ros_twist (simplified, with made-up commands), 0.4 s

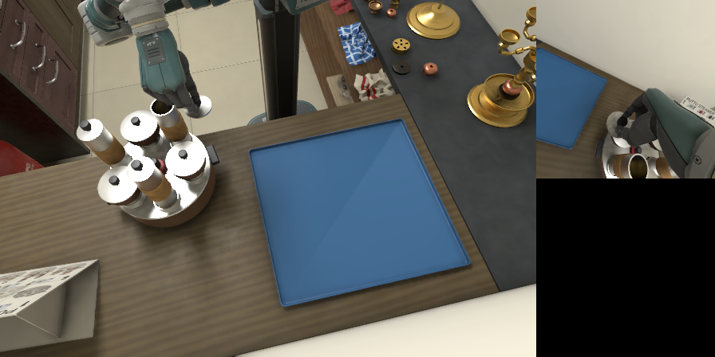R 332 -401 317, 7 16 -98, 94 -35 1, 5, tips 17 32 124, 15 60 125, 6 45 63, -10 43 56, -22 42 51. Base. Camera 766 -427 811, -40 15 -90, 44 89 -5

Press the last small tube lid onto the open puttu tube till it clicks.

twist: {linear: {x: -0.159, y: -0.134, z: -0.006}, angular: {x: 0.01, y: 0.00, z: -0.01}}
gripper: {position: 0.000}
thumb: {thumb_x: 0.000, thumb_y: 0.000, thumb_z: 0.000}
index: {index_x: 0.000, index_y: 0.000, index_z: 0.000}
middle: {middle_x: 0.000, middle_y: 0.000, middle_z: 0.000}
ring: {ring_x: 0.000, ring_y: 0.000, ring_z: 0.000}
little: {little_x: 0.000, little_y: 0.000, little_z: 0.000}
cmd_vel: {linear: {x: 0.000, y: 0.000}, angular: {z: 0.000}}
